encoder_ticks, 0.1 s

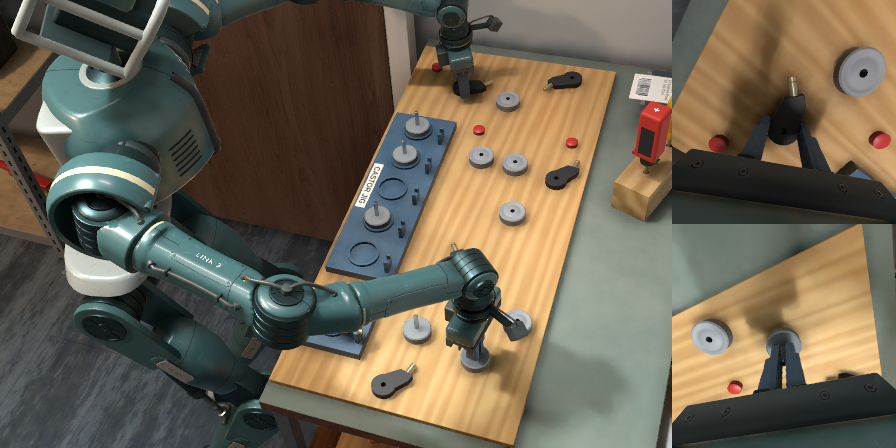R joints 79 29 -97 57 -92 75 -125, 588 -237 47, 0 -1 -100, -43 -90 1, 7. L joints 74 47 -93 50 89 -68 14, 568 451 27, 8 2 -100, 17 -99 -1, 38. Torso joints 365. Base. Camera 598 -1096 1390, -15 64 -75, 99 9 -12
2947,2374,948,2700,999,2900,628,7,2889,2585,994,2622,3061,1279,2202,38,365,0,0,2048

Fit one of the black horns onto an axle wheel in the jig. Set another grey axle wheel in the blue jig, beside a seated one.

2959,2380,951,2714,1001,2912,635,0,2904,2599,996,2650,3055,1262,2210,28,366,0,0,2048
